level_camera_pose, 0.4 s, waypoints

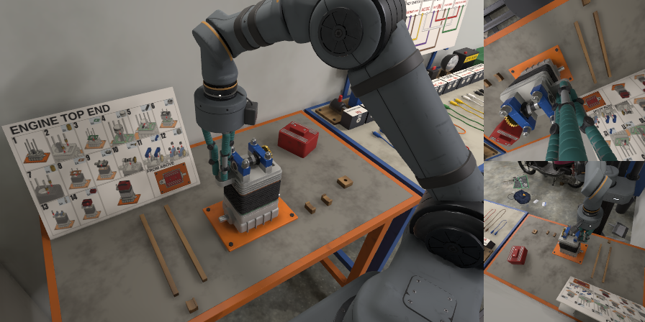R -36 481 533, 0 100 0, -66 0 -75, 14. Base. Camera 684, 1 65 76, 100 -2 0
R491620383500600500434500425014 B500500500

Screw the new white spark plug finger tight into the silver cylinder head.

R491620383500600500434500425026
